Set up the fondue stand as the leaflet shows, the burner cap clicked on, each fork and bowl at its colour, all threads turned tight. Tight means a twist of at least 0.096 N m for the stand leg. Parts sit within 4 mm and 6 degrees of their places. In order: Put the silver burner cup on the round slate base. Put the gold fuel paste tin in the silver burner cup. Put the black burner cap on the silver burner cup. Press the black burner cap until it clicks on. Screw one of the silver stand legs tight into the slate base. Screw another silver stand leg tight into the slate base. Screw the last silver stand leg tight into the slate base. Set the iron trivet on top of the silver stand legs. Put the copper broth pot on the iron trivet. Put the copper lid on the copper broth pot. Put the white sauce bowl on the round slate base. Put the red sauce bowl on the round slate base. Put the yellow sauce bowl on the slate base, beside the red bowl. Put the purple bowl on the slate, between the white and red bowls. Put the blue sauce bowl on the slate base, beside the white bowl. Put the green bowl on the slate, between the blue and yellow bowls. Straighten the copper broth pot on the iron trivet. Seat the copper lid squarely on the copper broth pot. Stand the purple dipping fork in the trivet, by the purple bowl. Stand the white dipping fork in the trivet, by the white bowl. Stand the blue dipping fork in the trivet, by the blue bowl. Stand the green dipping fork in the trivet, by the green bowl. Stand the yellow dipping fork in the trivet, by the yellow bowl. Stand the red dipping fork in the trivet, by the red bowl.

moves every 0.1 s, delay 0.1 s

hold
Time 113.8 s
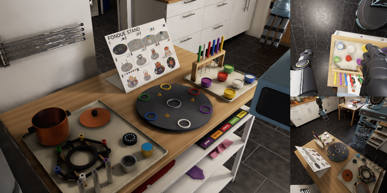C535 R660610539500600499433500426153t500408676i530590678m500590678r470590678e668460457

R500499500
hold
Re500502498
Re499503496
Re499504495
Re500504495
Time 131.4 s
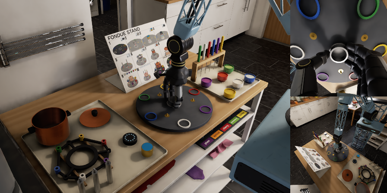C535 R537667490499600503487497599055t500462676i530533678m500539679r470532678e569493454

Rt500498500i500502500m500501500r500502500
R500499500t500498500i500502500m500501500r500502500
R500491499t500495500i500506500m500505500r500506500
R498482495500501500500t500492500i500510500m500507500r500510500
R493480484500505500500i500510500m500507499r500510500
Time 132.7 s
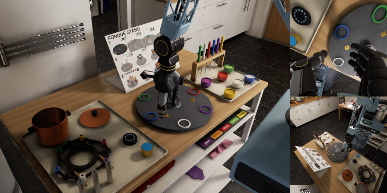C535 R521654454500600503534497594070t500453676i530545678m500546678r470545678e550477420

R480497453500517500500e482495466
R480498453500517500500e482497465
R479500452499518500500e483498468
R480503452499518500500e484501473
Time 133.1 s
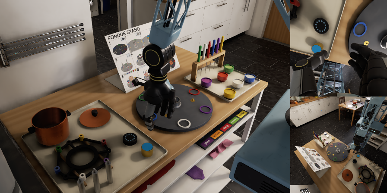C535 R512653433502600503558497581070t500453676i530545678m500546678r470545678e542476405

R483507461500515500500e484504479
R488510473500510500500e484507486
R494514487499505500500e485510497
R499516497e488511505
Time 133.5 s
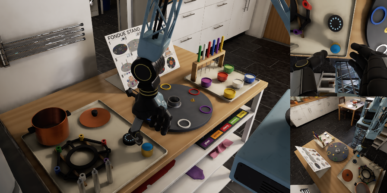C535 R505656418502600503573496568070t500453676i530545678m500546678r470545678e535479398

R501512500e492509506
R501506500e496504504
Re499502502
R500501501
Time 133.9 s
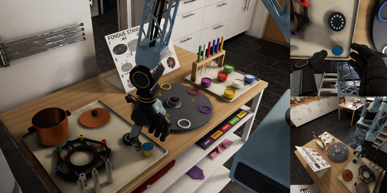C535 R505661418502600502574497568070t500453676i530545678m500546678r470545678e532481400

hold
hold
hold
R499507499
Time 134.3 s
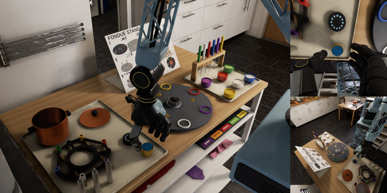C535 R505661418502600502573497568070t500453676i530545678m500546678r470545678e532481400

R499514497
R498516497
R499514498
R500509499
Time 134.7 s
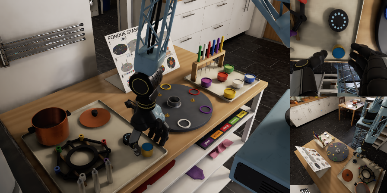C535 R505667417502600502573497568070t500453676i530545678m500546678r470545678e527486401

R500505500
R500502500
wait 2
Rt500504499i500497500m500496500r500497500
Rt500507499i500493500m500493500r500493500
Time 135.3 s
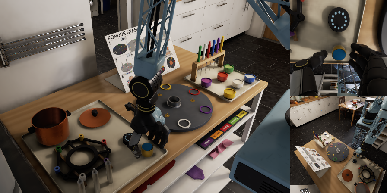C535 R505668417502600502573497568069t500453676i530545678m500545678r470545678e526487401

R500500500500499500500t500510500i500490500m500490500r500490500
Rt500512500i500488500m500489500r500488500
Rt500512500i500489500m500488500r500488500
Rt500504500i500498500m500498500r500498500
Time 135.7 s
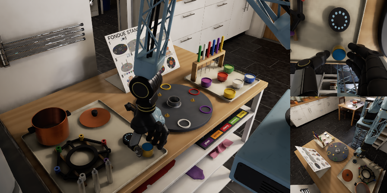C535 R505668417502600502573497569046t500464676i530533678m500534678r470533678e526487401

Rt500512497i500495499m500494499r500495499
R500500500500499500500t500520493i500491497m500489496r500491497
Rt500524491i500488497m500485496r500488497
R500499501t500519493r500492498
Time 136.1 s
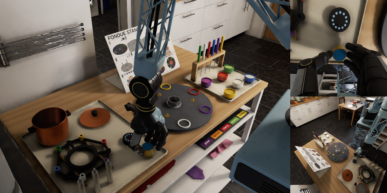C535 R505668417502600502572497569040t500473674i530524676m500536678r470524676e526487401

R501493503500501500500t500516495i500493499m500478495r500494499
R503487507500502500500t500512497i500496500m500481496r500497500
R509483518t500509498i500499500m500482496r500500501
R514482532t500507499i500501501m500483497r500502501
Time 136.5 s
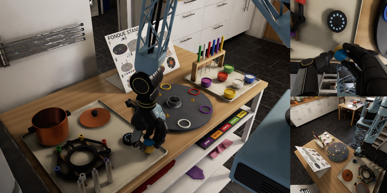C535 R506664421502600502573497568040t500474674i530520676m500537679r470519675e531484403

R518483543t500504499i500503501m500485497r500504501
R521484549t500502500i500505501m500487498r500505501
R523485552t500501500i500505501m500488498r500505501e531491532
R523486553t500501500m500489498r500504501e531493532
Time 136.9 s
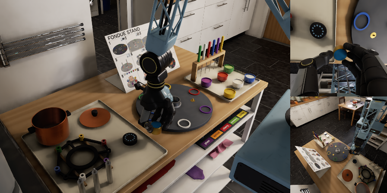C535 R515657441502600502573497568042t500471675i530524677m500535679r470524676e543479415

R523488553e529495529
R523489552m500489498e527498526
R523490553t500505499e526499525
R523491553r500499500e525501525
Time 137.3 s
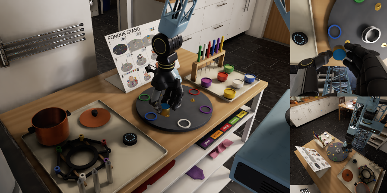C535 R526652464502600502573497568042t500469676i530525677m500533679r470526677e556478428

R523494553t500507498i500499500e524504525
R522496551501500500500e521506524
R519500543
R514504533
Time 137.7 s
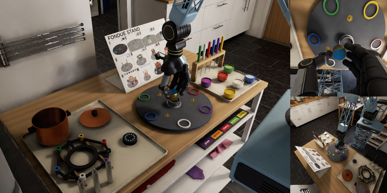C535 R535650485502600502573497568041t500469676i530524677m500533679r470525677e566480438

R508509518
R503512506t500505499i500501501
R500510501
R500506500i500501500r500501500
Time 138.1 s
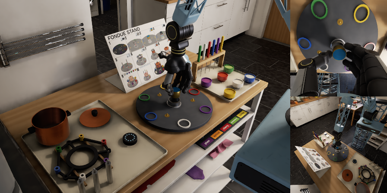C535 R537654490502600502573497568042t500469676i530525678m500533679r470525677e566484443

R500503500m500491498
Rt500505499
Rm500490498
hold
hold
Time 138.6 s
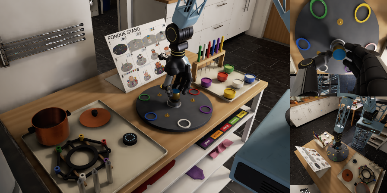C535 R537655490502600502573497568042t500468676i530525677m500533679r470526677e565485443

R499504499t500506498
R498509499
R498510499
R499509499
R500509499t500507499i500499500m500490497r500499500
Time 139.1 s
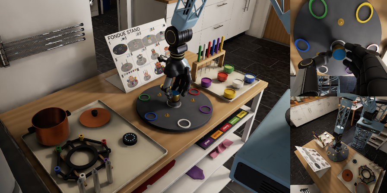C535 R537659490502600502573497568041t500469676i530525677m500533679r470526677e563487445

R500510500m500489497
R500508500
R500506500t500507498
Rt500506498m500491498
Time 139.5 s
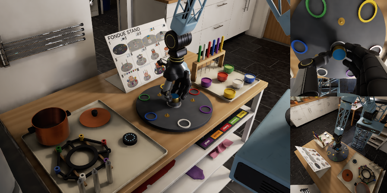C535 R537662490502600502573497568041t500469676i530525677m500533679r470525677e562490447

Ri500501500r500501500
Rt500503499i500502500m500493498
Rt500504499m500492498
Ri500500501m500493498
Rt500502500i500499500m500498500
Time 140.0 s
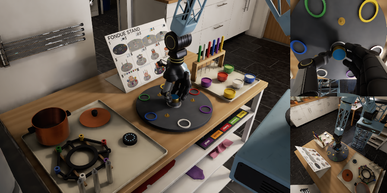C535 R537663490502600502573497568042t500468676i530526678m500533679r470526677e561490447

Rt500501500i500499500m500501500
Rt500499500i500500499
R500500500500499500500i500501500m500501500r500501500
Rt500498500i500502500r500502500
R500498499t500496500i500504500m500503500r500504500
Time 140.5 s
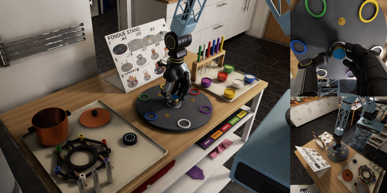C535 R537663490502600502573497569045t500467676i530526677m500535679r470527677e562490447

R500490498t500493500i500510501m500506500r500509501
R497482496500498500500t500491500i500513501m500508500r500512501
R489479487500492500500t500489500i500514501m500510499r500514501
R479481477500485500500t500488499i500514500m500510499r500513500
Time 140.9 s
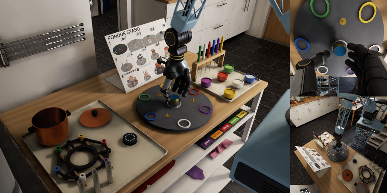C535 R535657488502600503569497572060t500459676i530538678m500542679r470538678e563485443

R471486466500478500500t500491500m500507499
R466491459500473500500m500502500r500506500e491491481
R464495457500471500500e489494484
R463498456499471500500e487497485
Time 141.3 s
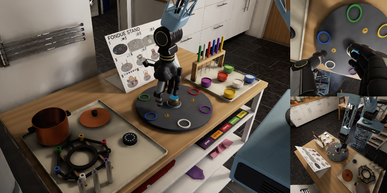C535 R521652471501600504537496593074t500451676i530547678m500548678r470547678e559480434

R463500456499471500500e484500486
R463502456499471500500e483502488
R463505456500471500500e481504489
R464507457500472500500
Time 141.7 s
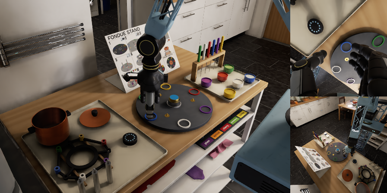C535 R504653452500600503493497600074t500450676i530547678m500548678r470548678e551481428

R466509458499474500500
R469510462499476501500
R476514472499481501500
R484516481500488500500
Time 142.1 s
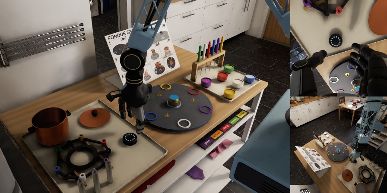C535 R490658436499600502458497591074t500450676i530547678m500548678r470548678e541486424

R493516491500494500500
R498515497
R500510501
R501506501
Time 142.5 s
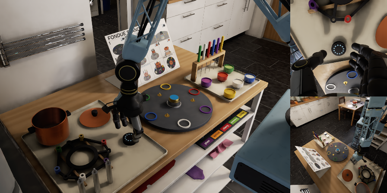C535 R488664434499600502453498588074t500450676i530547678m500548678r470548678e536490424

R500502500
hold
hold
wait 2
R500507500
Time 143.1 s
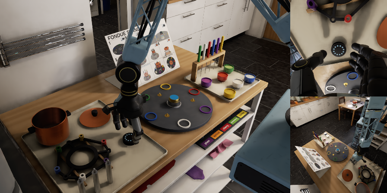C535 R488665434499600502453497588074t500450676i530547678m500548678r470548678e535490424

R500514500
R499516500
R499514500
R500509500
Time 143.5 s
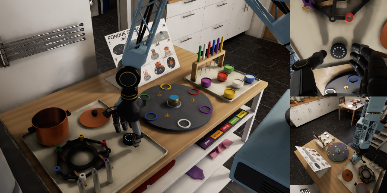C535 R488670434499600502453497588074t500450676i530547678m500548678r470548678e531495424

R501505500
R501502500
hold
hold
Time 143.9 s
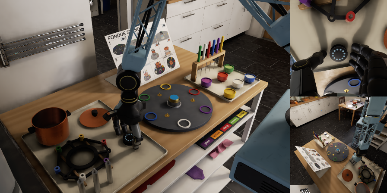C535 R488672434499600502453497588074t500450676i530547678m500548678r470548678e530496424

Rt500502500i500498500m500498500r500498500
Rt500505500i500495500m500495500r500495500
Rt500509500i500491500m500491500r500491500
R500500500500499500500t500512500i500489500m500489500r500489500
Rt500503499i500499500m500499499r500499500
Rt500513497i500494499m500494499r500494499
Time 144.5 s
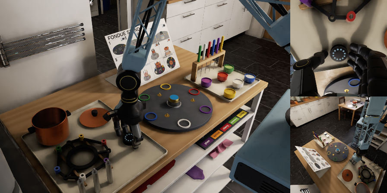C535 R488672434499600502453498588058t500458676i530538678m500539678r470539678e530496425

Rt500523494i500488498m500488498r500488498
Rt500530491i500483497m500483497r500483497
R500500500500499500500t500524493m500482497
R500499500t500519495i500492499r500492499
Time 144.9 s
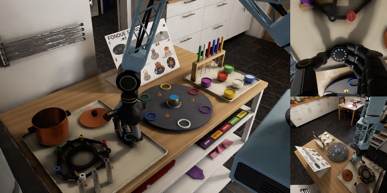C535 R488672434499600502452498588051t500468674i530529676m500542679r470528676e530496425

R501492502500501500500t500513498i500496500m500482497r500498500
R504484505t500507499i500499500m500485498r500501501
R513477515500501500500t500504500i500501500m500487498r500503501e526483511
R523473527t500502500m500488499r500505501
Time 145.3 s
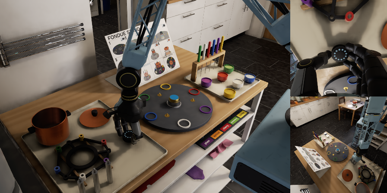C535 R490668435499600502453497588052t500467675i530529677m500541679r470527677e536491426

R531474538t500501500i500502501m500489499
R537478543t500501500i500503501m500491499
R539482546t500501500
R540484547i500502500r500502500
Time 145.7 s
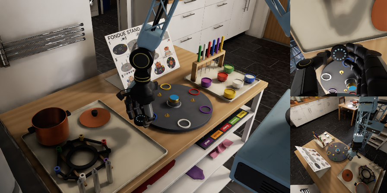C535 R504657452499600503453497588053t500463676i530531678m500539679r470531678e555484435

R540486548t500501499i500502500e545494524
R540489548m500494499e544497524
R540492549e541499522
R539494547t500505499i500499500m500493499r500499500e538501520
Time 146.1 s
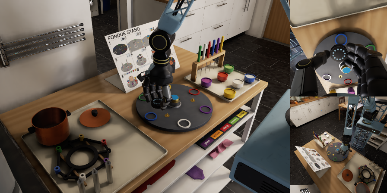C535 R522652473499600502453498588054t500461676i530533678m500538679r470533678e574482445

R536499542t500508499i500497500m500491499r500497500e532504518
R530504534t500511498i500496499m500490498r500496499e524507516
R518510521t500510498
R507513509501500500500t500507499i500499500m500491498r500499500
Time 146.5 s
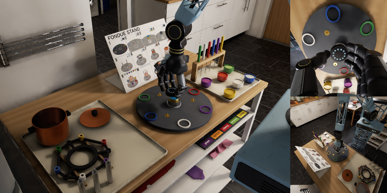C535 R536652489499600502453498588052t500463676i530530677m500539679r470530677e585485453

R501512502t500504499i500501500m500492498r500501500
R499507500t500503500i500502501r500502501
R500502500t500502500m500493499r500502501
Rt500502500i500502501r500502501
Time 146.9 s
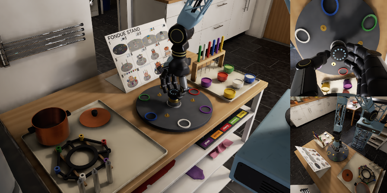C535 R537656491499600502453498588053t500463676i530531678m500539679r470531677e583487454

R500500500i500502500
Rt500502499m500494499r500501500
Rr500501500
hold
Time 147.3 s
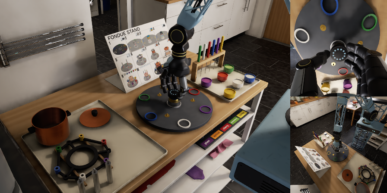C535 R537656491499600502453497588054t500461676i530533678m500538679r470532678e583487454

Rt500505499i500499500m500493499
Rt500508499i500498500m500492499r500498500
Rt500509498i500497499m500491498r500497499
R501505499
R502510499t500506499i500499500m500492499r500499500
R502511500t500504499i500501500r500501500
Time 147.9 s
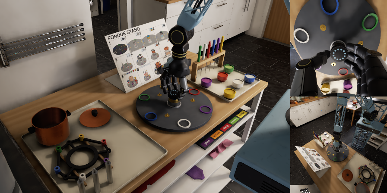C535 R538658491499600502453497588052t500463676i530530677m500539679r470530677e582488455

R501510500t500503500m500493499
R500507500i500502500r500502500
R500505500t500502500
Rt500503499
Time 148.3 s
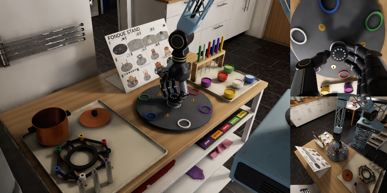C535 R538662491499600502453497588053t500462676i530532677m500538679r470532678e581491457

Rt500504499m500492498
Rt500505499i500499500r500499500
Rt500506499
Rt500507499i500498500m500492499r500498500
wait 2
Rt500505499m500492499r500501500
Rt500504499i500501500m500494499r500501500
Rt500501500m500498500
Rt500499500m500501500
hold
Rt500499500i500501500m500501500r500501500
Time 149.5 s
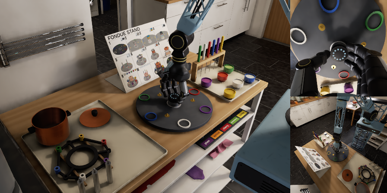C535 R538662491499600502453497588056t500461676i530531677m500540679r470531678e580491457

R500500500500499500500t500499500i500502500m500501500r500502500
R500499500t500497500i500504500m500503500r500504500
R500490500t500492500i500509500m500506500r500509500
R501482498500501500500t500491500i500512501m500508500r500512501
R505482491499501500500t500493500m500506500
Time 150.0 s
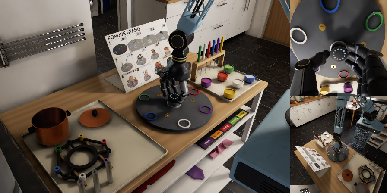C535 R538659491499600503453497588063t500458676i530537677m500544679r470537678e582488455

R508489483m500502499
R511497479499500499500i500503500m500499500r500503500
R511504478498500499500
R507508485m500498500
